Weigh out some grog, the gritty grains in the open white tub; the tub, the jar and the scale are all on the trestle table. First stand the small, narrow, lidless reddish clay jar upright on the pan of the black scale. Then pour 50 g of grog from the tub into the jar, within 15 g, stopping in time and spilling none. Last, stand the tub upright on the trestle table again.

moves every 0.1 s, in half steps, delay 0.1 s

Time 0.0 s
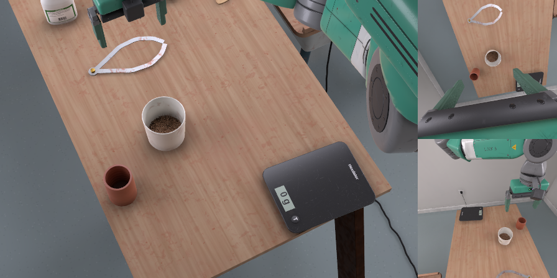C562 R462742435500600500590500544110e545689412

hold
R500504500
R500514500e500514500
R500530500e500530500
R500546500e500544500
R500554500e500550497
R500556500e500550497
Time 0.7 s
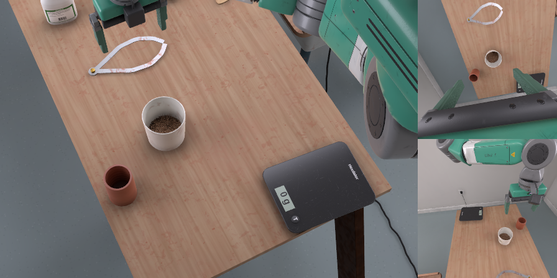C562 R462747435500600500590500544110e545694412

R500548500e500546500
R500544500e500544500
R500542500e500544500
R501542499e500544500
R500544500e500544500
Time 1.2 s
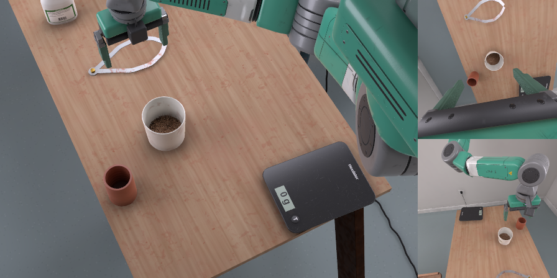C562 R462760435500600500590500544110e545706412

R500544500e500544500
R500544500e500544500
R500540500e500544500
R500534500e500540503
R500522500e502530504
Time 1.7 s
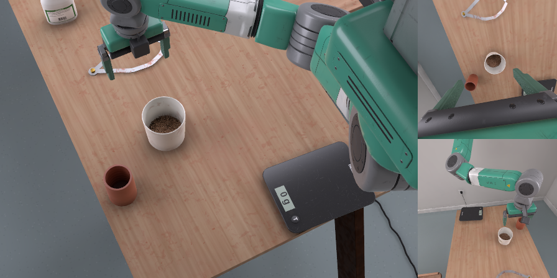C562 R462772435500600500590500544110e545719412

hold
hold
hold
hold
hold
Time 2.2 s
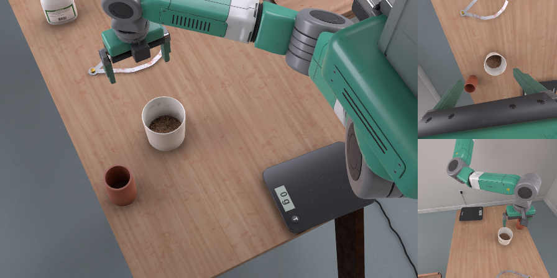C562 R462773435500600500590500544110e546721413

R492512485499502499500
R485526467494506497500
R474546440490512496500
R466558425486518495486
R463568414481524494500
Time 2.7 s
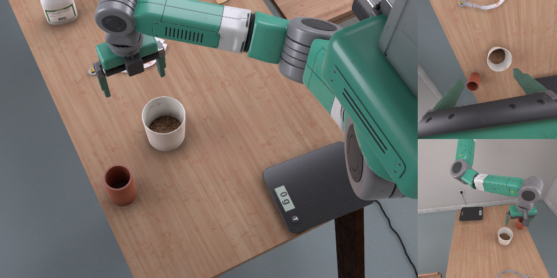C562 R459779427502600496592500539110e543723410

R461572409477526492500
R464576412477526492500e456528462
R464578412477526495500
R472580422480522498500
R478578433483518498500
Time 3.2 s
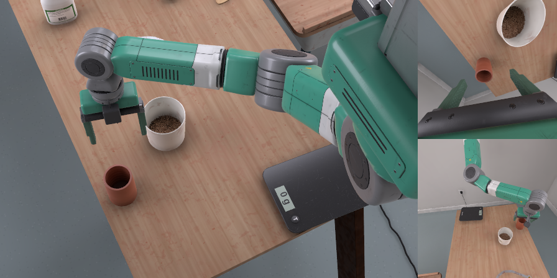C562 R449800403505597475599500517096e530733398

R487568452490512499500
R495548473494506500500
R501526490
hold
hold
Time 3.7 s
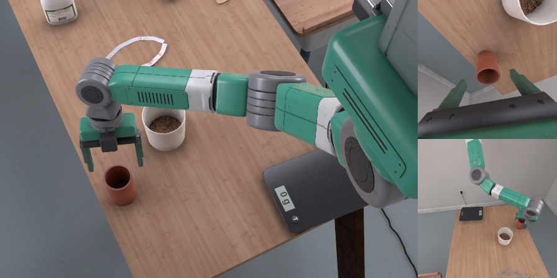C562 R448811396504595469599500511096e527736394

hold
hold
R500514497
R501532493
R504552484
R502564480
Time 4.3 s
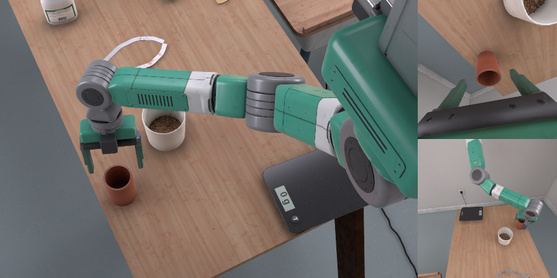C562 R448815395504595469599500511096e526737392

R503566479e487508482
R502558480
R502542489
R500530492
R500514497
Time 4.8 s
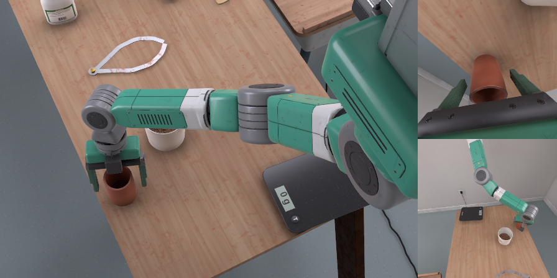C562 R448828391504595469599500511096e523739387

R499506499
hold
hold
hold
R501500501500500500465
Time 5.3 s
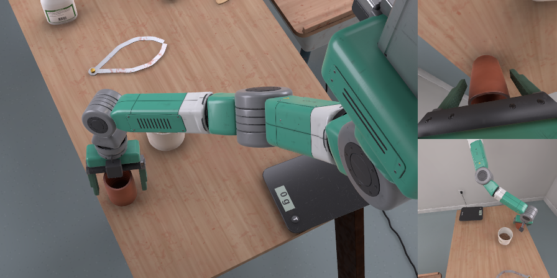C562 R448830391504595469599500511096e522739387

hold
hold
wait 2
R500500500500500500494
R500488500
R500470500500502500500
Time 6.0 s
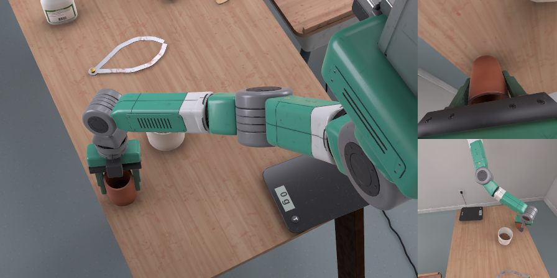C562 R448830391504595469599500511065e523739387

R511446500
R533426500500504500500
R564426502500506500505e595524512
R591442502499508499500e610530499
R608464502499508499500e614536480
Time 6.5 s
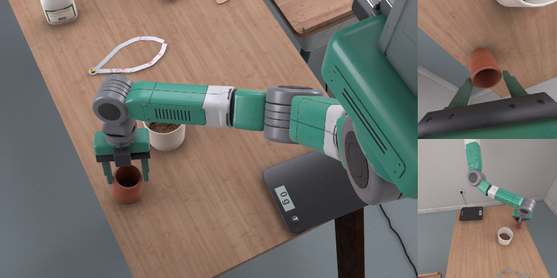C562 R456815391502595470600501508067e536742390

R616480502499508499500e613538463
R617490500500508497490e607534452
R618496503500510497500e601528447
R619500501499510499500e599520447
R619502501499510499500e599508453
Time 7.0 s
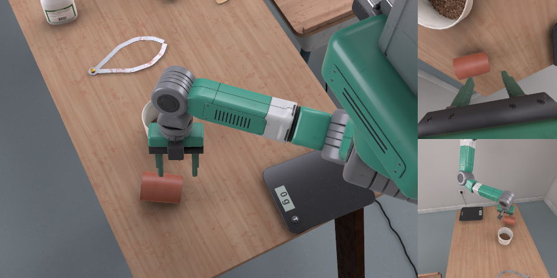C562 R487811392499595470600501499057e568752379

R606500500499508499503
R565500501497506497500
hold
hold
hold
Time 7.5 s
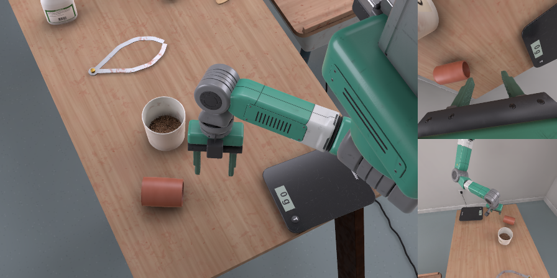C562 R501811393498595469600500495060e580751374

hold
hold
R496502499504494501536
R493506499508486500500
R489508498513476501500
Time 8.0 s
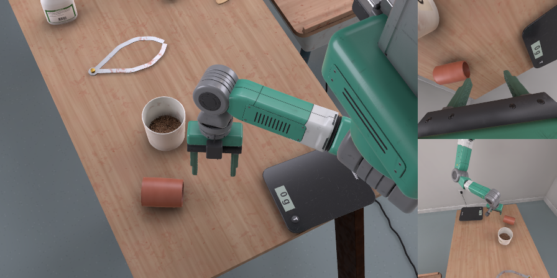C562 R501811393499596470600500497082e580751374

R487510499517470499500
R487512499520466502500
R486512501521464503500
R486510501521464506500
R486508501521464506500
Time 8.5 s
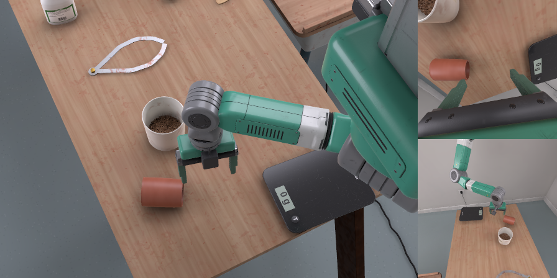C562 R497814392503599486597500524096e579749379

R486508501520464508500
R486508501519462509500
R486508501519462509500
R486508501519464509500
R484508499519464512500
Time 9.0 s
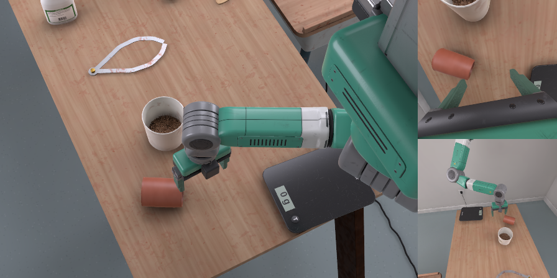C562 R493816393497600505583500556096e581745385

R484508499516464515500
R484506499516464515500
R483506501513464515500
R483506498513464515500
R483506498513464518500
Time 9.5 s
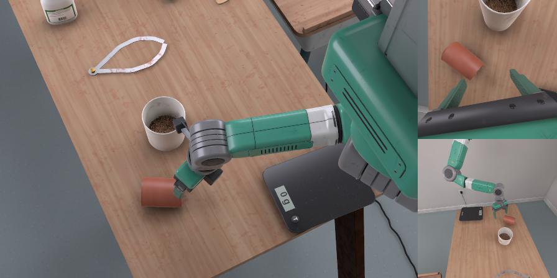C562 R489818392481597514561500579096e584741389

R483506495512464519500
R480506495509462519500
R481506496509464519500
R480506495509464519500
R483508492506464520500
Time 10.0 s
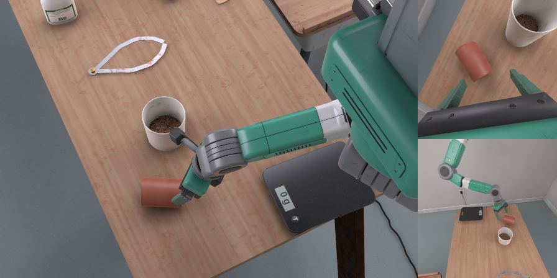C562 R485819391463592515537500593096e587737393

R480508492505462521500
R479510494504464523500
R474516492504466520500
R463536493502478513500
R452556496500490506500
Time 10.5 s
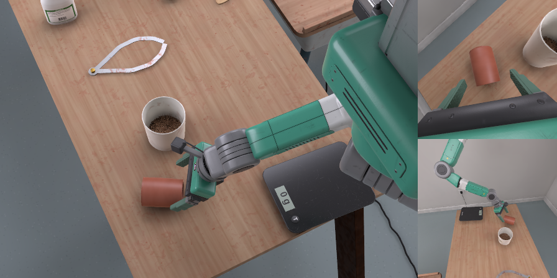C562 R480822389446584504507499600096e587732398

R455556496
R470540500
R489520500
R497508500
hold
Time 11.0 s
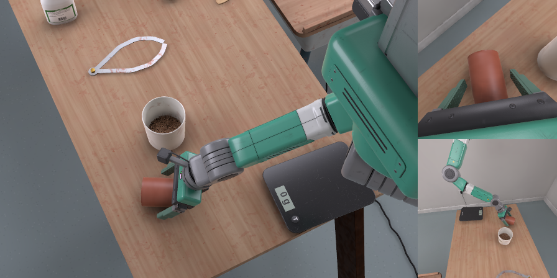C562 R472832389444583503505500600096e577737396

hold
hold
R500500500500500500464
hold
hold
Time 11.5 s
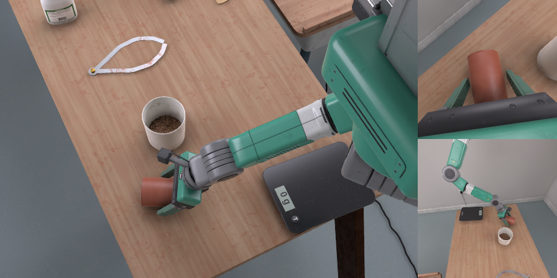C562 R472832389444583503505500600071e577737396

hold
R500490500
R500472500500504497495
R509452503498510490500
R523438505498520482500
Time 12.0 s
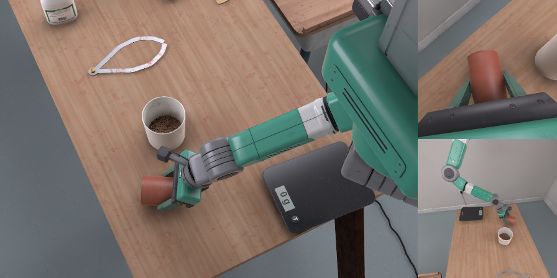C562 R472829389446584504507500600065e578737397

R543438507496526477500e524480512
R557448506495530473500
R564462508493532472500
R565474509492532473500
R565484506489532473500
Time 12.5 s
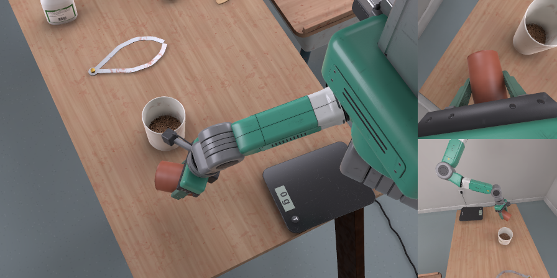C562 R484817391466593511530500595065e584732399

R567488505489530473500
R564492505486530474500
R564494505485532475500
R564496505485532475500
R561498502484530477500
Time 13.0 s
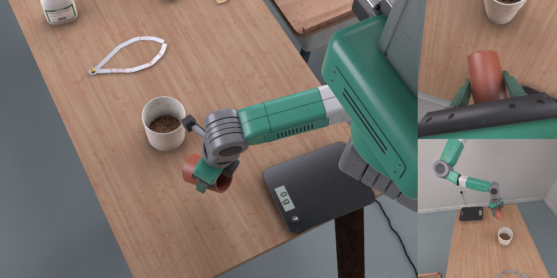C562 R500814392489599506554500584065e588731398

R559498501482530478500
R558498502482532478500
R559498501481532479500
R557498501478532480500
R555498499478532482500
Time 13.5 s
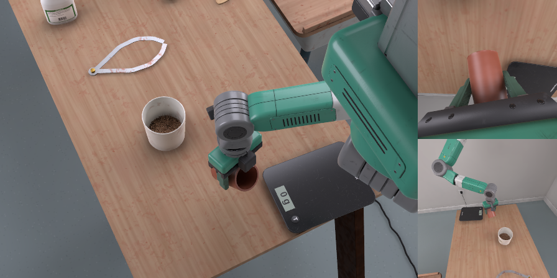C562 R515814393507599491574500567065e593731396

R554498498477530484500
R554496498477530484500
R554496501475530485500
R552496500474532487500
R554496498474532490500
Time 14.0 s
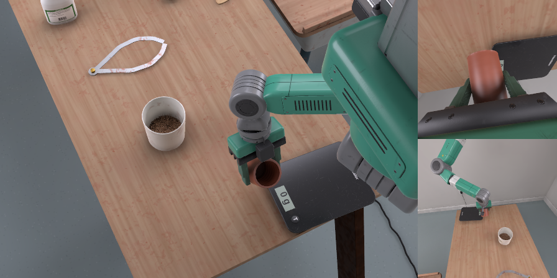C562 R528813393515594469589500545065e598731392

R552494500474530490500
R552494500473530491500
R552496500474530492500
R555496499473532494500
R557496501472530495500
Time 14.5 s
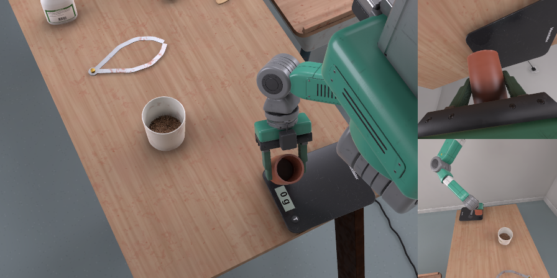C562 R543812392509581442599500516065e606731385

R555496502472530498500
R560500504472530498500
R562502503473530500500e516498482
R562510503475530501500e511500485
R561518505476528502500
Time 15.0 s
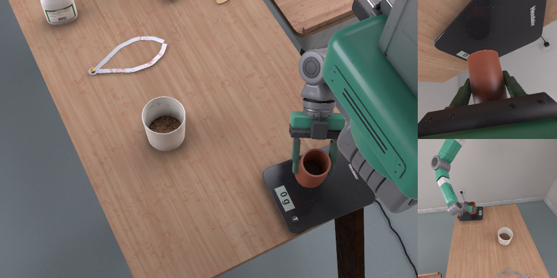C562 R557813393492565424600501490065e610731380

R550526502479524502500
R528532502485514502500
R511526502493508502500
R501514501
hold
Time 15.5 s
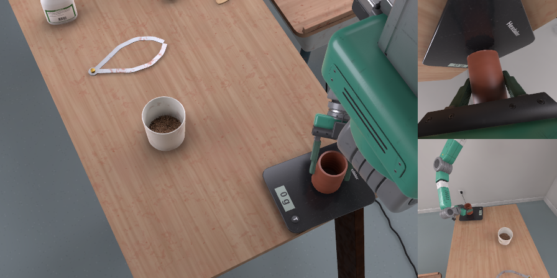C562 R564818393481556419597501478065e607734380

hold
hold
R500510500497500500500
R500518500
R497520500497500500500
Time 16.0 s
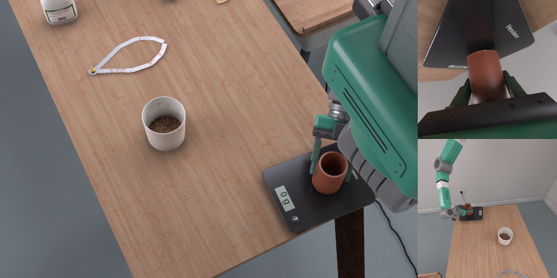C562 R565820393481555419597500478065e607734380

R500514500
R501508501
hold
hold
R500500500
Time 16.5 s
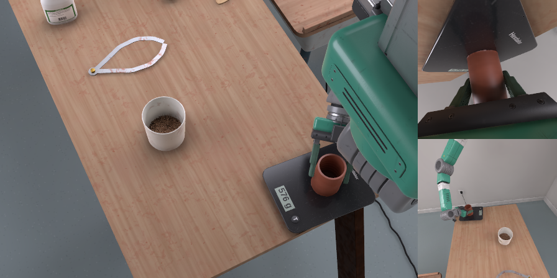C562 R564822393481554418597500478065e604736381

hold
hold
hold
hold
hold
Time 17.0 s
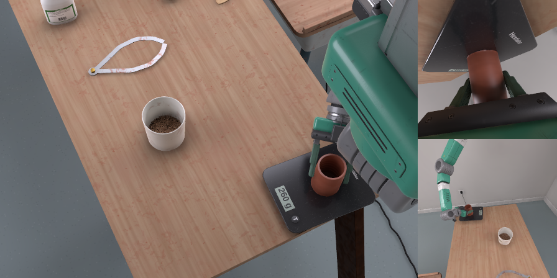C562 R564822393481554418597500478065e604736381

hold
hold
R500500500500500500535
hold
hold
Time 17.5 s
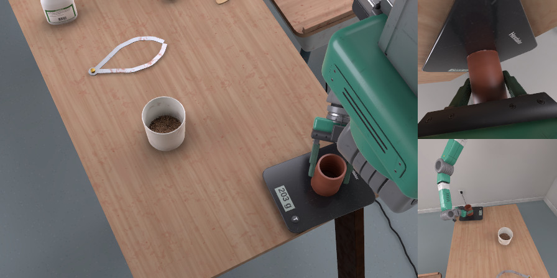C562 R564822393481554418597500478088e604736381

hold
hold
R502494510
R505484527
R506470552500502500500
R504456572500506500510
